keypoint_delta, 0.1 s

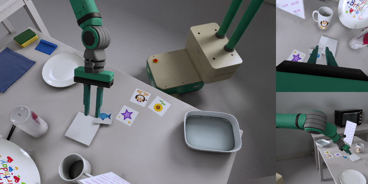R -171 653 286, -13 77 -62, -98 -1 20, 30. Camera 718, 0 87 50, 100 0 0

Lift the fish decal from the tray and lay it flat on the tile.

R516517521518502506516502496
